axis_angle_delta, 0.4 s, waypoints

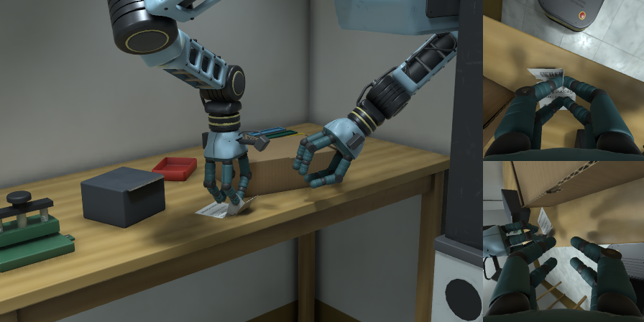R 383 -56 862, 29 71 -64, -24 -60 -77, 20, tips 19 -18 131, 19 18 131, -19 18 131, -19 -18 131. L 427 106 837, -3 -1 -100, -39 92 0, 0, tips 18 4 130, 19 -6 130, -19 -5 130, -19 5 130. Base. Camera -599 816 1274, 78 -56 -28, -59 -81 -2

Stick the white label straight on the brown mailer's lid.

right position: -0.1 0.0 0.0; gripper: 2.0; thumb: 0.0 0.1 0.0; index: 0.0 0.0 0.0; middle: 0.0 0.0 0.0; ring: 0.0 0.0 0.0
left position: 0.0 0.0 0.6; rotation: -0.42 0.89 0.15 0.4; thumb: 0.0 -2.0 -1.2; index: 0.1 3.3 -2.6; middle: 0.0 3.2 -2.5; ring: 0.0 -3.2 -2.5
